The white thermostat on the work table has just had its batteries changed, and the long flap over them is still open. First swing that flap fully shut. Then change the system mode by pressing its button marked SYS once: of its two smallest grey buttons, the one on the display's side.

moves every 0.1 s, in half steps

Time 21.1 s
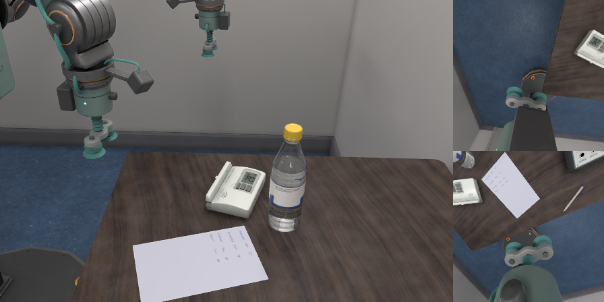C532 R451590397499600500484500401040e390506367 L488598518501600500484500401040e420502525

hold
L501502491
L504504479
L509510459499502497500
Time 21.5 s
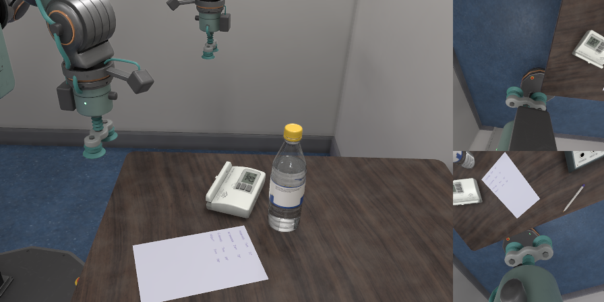C532 R451590397499600500484500401040e390506367 L488599515501600500484500401040e420502524

L517516435499504494500
L521518417500506493500
L521522412499506494500
L522526410497506493500
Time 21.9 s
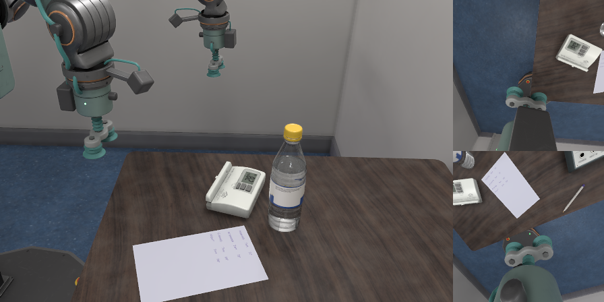C532 R451591397499600500484500401040e390506367 L493603496505600499479500402040e424507516

L522530410498506492500
L522532410498506492500
L522534410497506493500
L520538414497506493500
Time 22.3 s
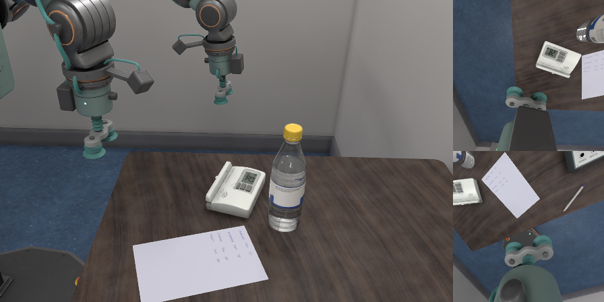C532 R451590397499600500484500401040e390506367 L498611476510599497475500403040e428515505

L520544418498506492500
L518552422498506492500
L517558426498506492500
L513566437497506493500
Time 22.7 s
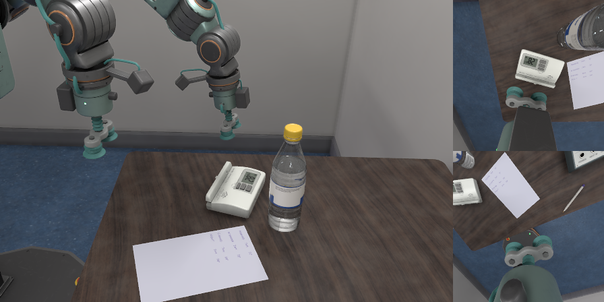C532 R451590397499600500484500401040e390506367 L502623459515599496470500405040e432527494

L507570450499504494500
L504566467
L500560481
L497544493
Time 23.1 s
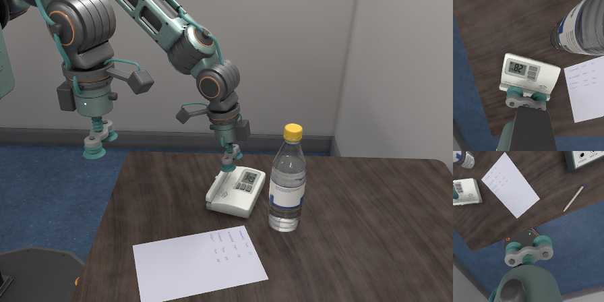C532 R451591397499600500484500401040e390506367 L502637452517598495469501405040e436540488

L496526500
L497514501
hold
hold
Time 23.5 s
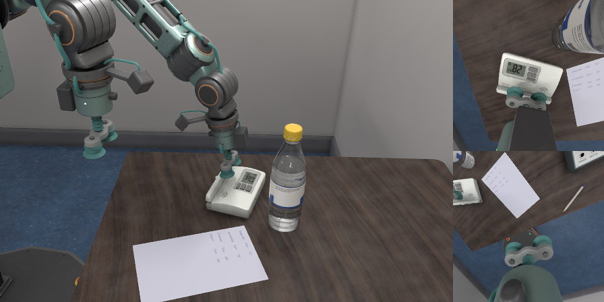C532 R451590397499600500484500401040e390506367 L502640452517598495469501405040e436542488

L499502502
L493514503498502499500
L488528504
L480534506497500498500
